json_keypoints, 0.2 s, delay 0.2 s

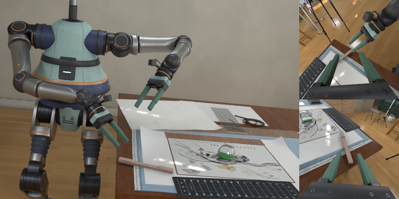R 523 260 76, 48 68 -54, 82 -58 0, 47. L 448 337 201, 57 -47 -68, -74 -65 -17, 61. Camera 1787 207 669, -94 10 -31, 7 99 12
{"right": {"points": [465.1, 177.7, 141.3, 496.1, 279.1, 76.0, 550.5, 240.5, 75.9]}, "left": {"points": [380.2, 393.0, 282.9, 418.2, 310.8, 194.4, 478.0, 363.2, 208.3]}}

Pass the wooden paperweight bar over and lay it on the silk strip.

{"right": {"points": [489.1, 184.0, 98.3, 513.4, 288.9, 36.6, 568.3, 256.6, 36.2]}, "left": {"points": [380.2, 392.8, 283.8, 418.2, 310.6, 195.3, 478.1, 363.0, 209.2]}}
